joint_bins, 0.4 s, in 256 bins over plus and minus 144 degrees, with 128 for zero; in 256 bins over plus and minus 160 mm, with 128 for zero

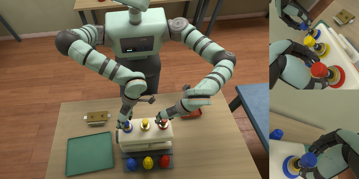R joints 133 40 -112 94 119 -96 146, 565 -84 263, 0 -1 -100, 75 -66 1, 34, tips 13 16 104, 20 63 105, 5 62 106. L joints 90 52 -57 83 132 -85 -7, 567 86 262, 0 1 -100, -15 99 1, 33, tips 12 -17 104, 20 -62 105, 5 -63 105. Torso joints 186. Base. Camera 817 -31 903, -55 -1 -83, 7 100 -6

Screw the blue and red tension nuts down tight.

116 143 141 137 109 149 81 107 128 128 128 128 128 128 128 128 128 135 133 117 144 99 134 187 104 128 128 128 128 128 128 129 128 128 127 128 128 128
